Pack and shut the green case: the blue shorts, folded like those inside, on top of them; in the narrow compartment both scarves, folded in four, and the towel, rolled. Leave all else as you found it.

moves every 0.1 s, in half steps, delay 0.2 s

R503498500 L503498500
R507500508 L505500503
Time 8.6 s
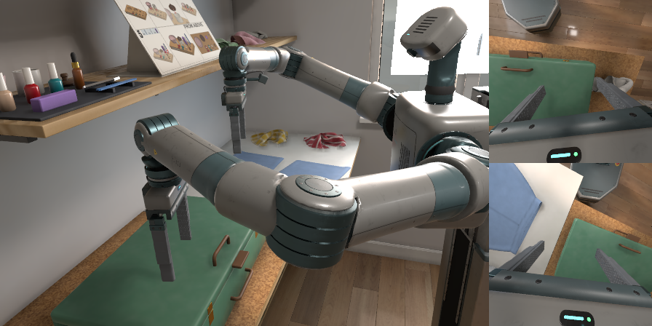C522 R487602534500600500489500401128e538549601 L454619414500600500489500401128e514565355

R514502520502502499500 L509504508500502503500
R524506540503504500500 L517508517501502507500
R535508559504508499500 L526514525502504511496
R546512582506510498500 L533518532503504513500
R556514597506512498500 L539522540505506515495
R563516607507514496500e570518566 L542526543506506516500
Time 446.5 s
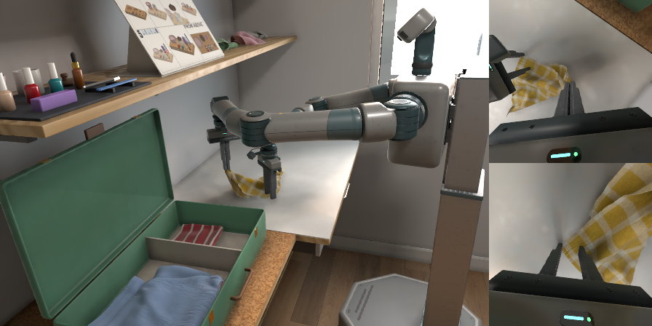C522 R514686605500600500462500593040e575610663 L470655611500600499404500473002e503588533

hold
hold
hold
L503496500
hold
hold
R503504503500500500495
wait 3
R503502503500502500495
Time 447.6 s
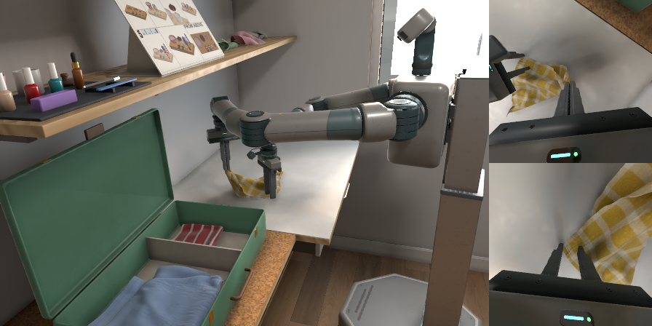C522 R514686605500600500462500592035e575610663 L470655611500600499404500473002e503588533

R503504503
R503504503
hold
R503504503501500502495
R501504504
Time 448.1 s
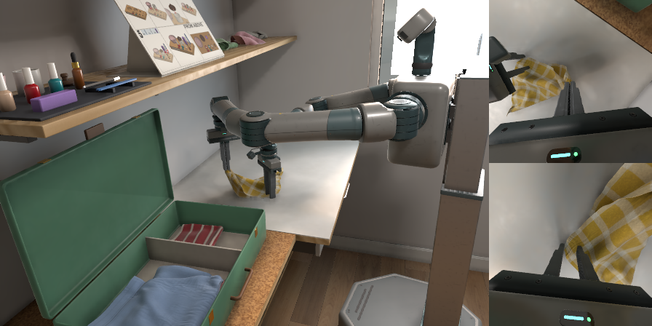C522 R514686605500600500463500593030e575610663 L470655611500600499404500473002e503588533

hold
R501504504500500500500
R501504504500500500495
hold
hold
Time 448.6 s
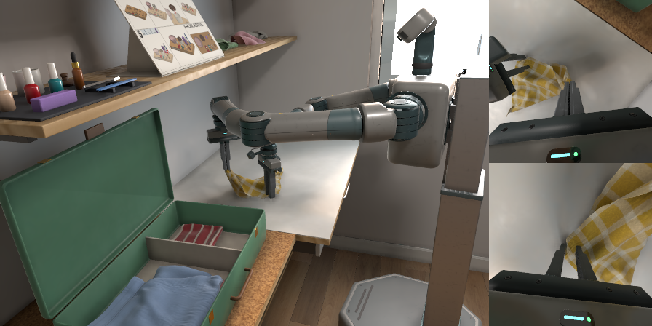C522 R513686605500600500462500593020e575610664 L470655611500600500404500473002e503588533

hold
R504504505500500500495
R502504506
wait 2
R504502505500500500495
R502504506
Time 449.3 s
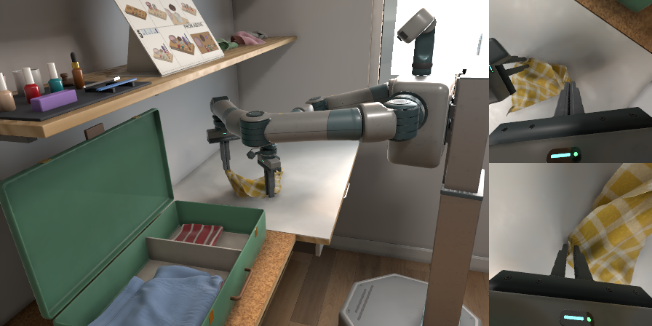C522 R513686605500600500462500593015e575610664 L470655611500600499404500473002e503588533

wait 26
R503502503
R503504503
hold
hold
hold
hold
hold
hold
hold
R503502503
hold
R503504503
hold
hold
hold
hold
hold
hold
hold
hold
hold
hold
R503502503501500502497
hold
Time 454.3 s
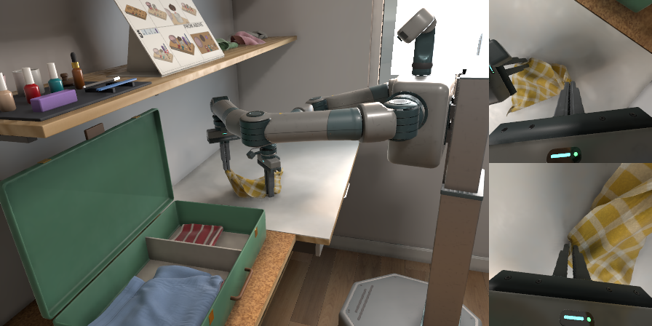C522 R513686605500600499462500593010e575610664 L470655611500600499404500473002e503588533

R503504503
hold
R501504504500500500497
hold
hold
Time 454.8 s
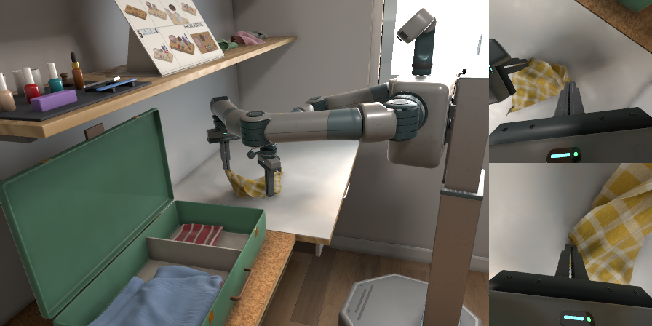C522 R513686605499600500462500593002e575610664 L470655611500600499404500473002e503588533

hold
R504504505500500500497
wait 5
R505492503501500502500 L504498502502502499500
R510478505 L503498503500506497500
R514456504501498504500 L504498505502510496500
R521436503501496507500 L505496506502514493500
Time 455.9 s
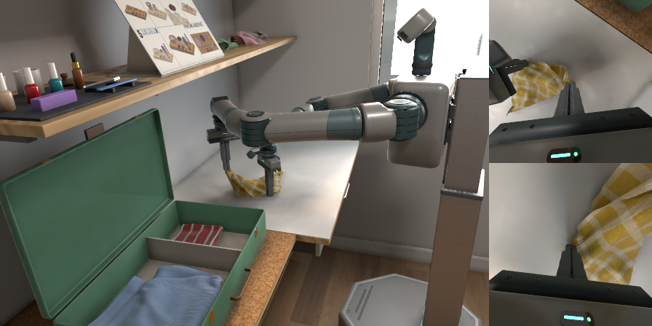C522 R513686606499600500462500593002e575610664 L470655611500600500404500473002e503588533

R529420507502494509500 L508496506502520493500
R533412511501494510500 L508496506502522490500
R538410517501494510500 L507498505502524490500
R541412520501494510500 L507498505502524490500
R544416523502492509500 L507498505502524490500
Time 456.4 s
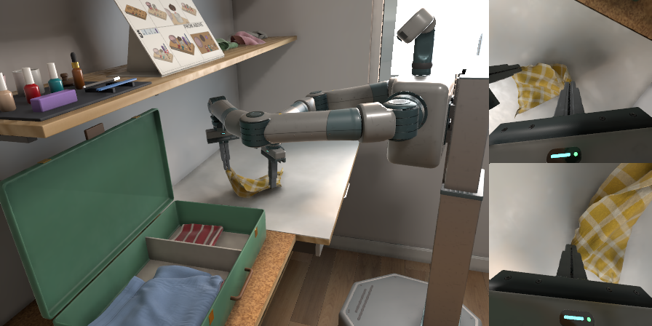C522 R517674607494600501460497592002e577604670 L470655612505600501401505484002e503589534

R545422525502492509500 L508496503502524490500
R546428526501490510500 L510494502505524488500
R547434531498490513500 L514492501508524488500
R552442537495488515500 L523486499512522487500
R556448544493486516500 L534476497515520487500
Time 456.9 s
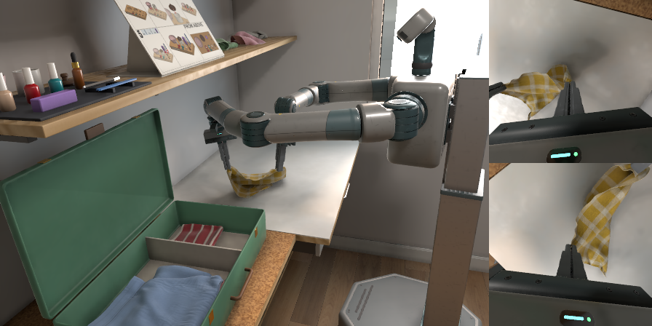C522 R525658611487599501456493589002e581595681 L471654613513599501401513500002e503590537

R561452553490484516500 L550464494517520486500e495498470
R565456557490484516500 L564456492518520484500e496496456
R567458563490484516500 L575448489518520484500
R566460565492484518500 L582444488517520483500
R563458567492482518500 L583442487517520483500
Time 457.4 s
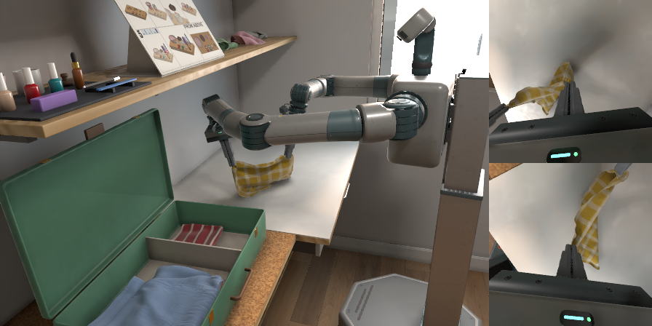C522 R535648620476597494448492585002e593591697 L477650612522597508403520516002e503590531

R557456564492482518500 L585442485517520483500
R553454562490480513500 L583444487521516487500
R549452558489480512500 L580444486522512492500
R547450555488478510500 L579446488523506496500
R546448550487476509500 L580446486523504499500e505496435
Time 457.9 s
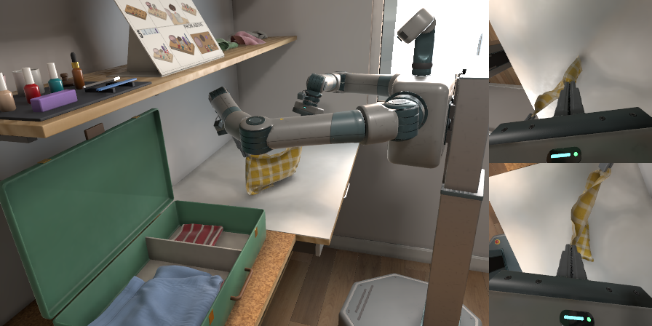C522 R547640633466593485440491579002e613591714 L493639610533593516409527531002e502590520

R543448550487474506500 L583446487523502499500
R542446549487474506500 L585444485524502500500
R537444550487474506500 L584444484524502500500
R535444547487474506500 L584442484524502500500
R526442543487474506500 L582442485524502500500
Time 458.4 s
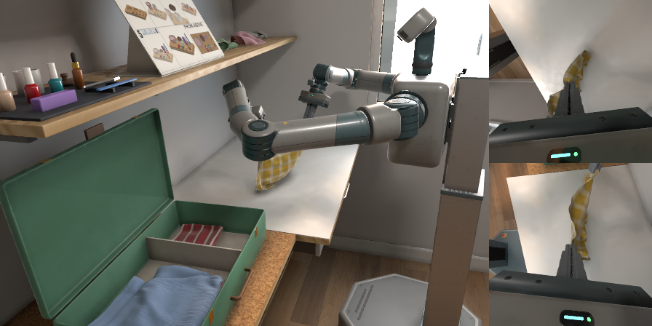C522 R555630644464589471428493569002e633591725 L509629608534589530410521538002e504589507

R521440540487474506500 L579440485523500502500
R513438536487472503500 L576438485524498506500
R507438533489470502500 L572436486521496509500
R502440530489472499500 L566440485518496511500
R498442525492474499500 L558444487516496513500
